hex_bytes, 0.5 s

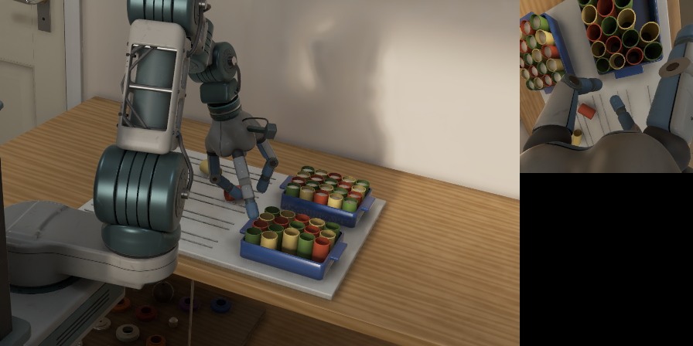R 37 664 1280, 33 94 4, -94 33 -10, 26, tips 0 -23 158, 124 0 138, 0 23 158, -124 0 138. Base. Camera 764, 4 44 90, 100 -9 0

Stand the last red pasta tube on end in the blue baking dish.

49D94382EB0A6AD536D63800800800800800800800800800800800800800800800
